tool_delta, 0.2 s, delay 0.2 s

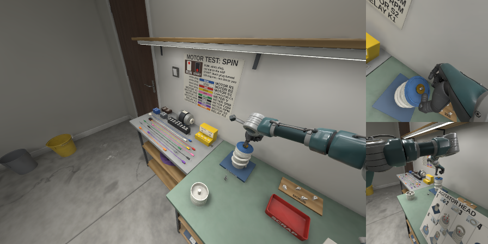R 364 495 499, 1 100 0, 70 -1 71, 26, tips 16 18 106, 16 76 108, 6 44 74, -10 40 66, -22 39 60. Base. Head 0 35. Camera 709, 0 58 82, 100 0 0

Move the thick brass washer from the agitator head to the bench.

R501499522500500499499t500500500m500500500r500500499l500500499 B500500500
